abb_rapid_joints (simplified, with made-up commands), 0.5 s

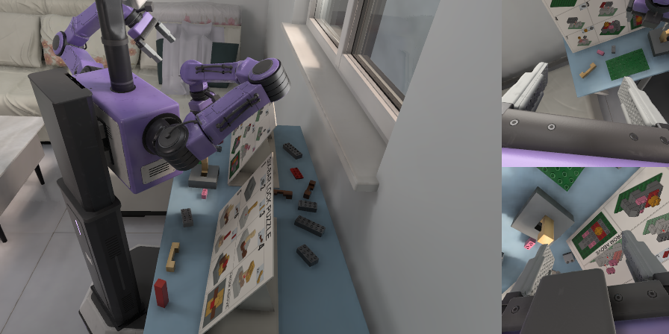R joints 124 20 77 124 -41 -102 28, 335 -31 176, 17 -19 -97, 97 22 13, 94. L joints 157 88 86 141 90 104 -40, 310 206 399, 57 -38 -73, -81 -40 -43, 94. Torso joints 640. Base. Camera -323 -891 822, 57 56 -60, 73 -68 7
T_ROB_R: MoveAbsJ [123.7,19.5,76.6,124.1,-40.5,-102.0,28.2], v10, fine, tool0;
T_ROB_R: g_MoveTo 93.8;
T_ROB_L: MoveAbsJ [157.1,87.5,85.7,140.8,90.2,103.9,-40.0], v10, fine, tool0;
T_ROB_L: g_MoveTo 94.0;
Set_torso [639.6];
Set_base [0.0,0.0,0.0];

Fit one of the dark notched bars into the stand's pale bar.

T_ROB_R: MoveAbsJ [135.8,44.1,67.7,139.2,-27.6,-115.6,25.3], v300, fine, tool0;
T_ROB_R: g_MoveTo 93.5;
T_ROB_L: MoveAbsJ [157.2,87.3,85.8,140.6,90.2,104.1,-40.0], v10, fine, tool0;
